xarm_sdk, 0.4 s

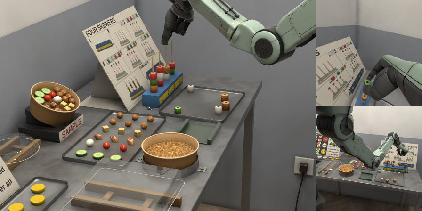R 852 40 197, 35 23 -91, 53 -85 -1, 5, tips 20 39 148, 21 72 150, 8 54 76, -13 52 67. Base. Camera -542 1154 672, 73 -56 -38, -62 -79 -2
arm.set_servo_cartesian([852.2, 39.6, 197.4, -179.6, -24.9, 31.8])
arm.set_gripper_position(39)
arm.move_thumb(19.6, 38.6, 148.1)
arm.move_index(21.1, 72.1, 150.0)
arm.move_middle(8.3, 53.9, 76.0)
arm.move_ring(-13.4, 51.7, 67.0)
base.move(0.0, 0.0, 0.0)

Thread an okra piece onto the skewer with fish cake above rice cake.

arm.set_servo_cartesian([850.7, 39.0, 154.2, -179.6, -25.0, 31.8])
arm.set_gripper_position(0)
arm.move_thumb(21.4, 53.0, 143.7)
arm.move_index(23.3, 57.9, 145.5)
arm.move_middle(8.3, 53.9, 75.9)
arm.move_ring(-13.4, 51.7, 66.9)
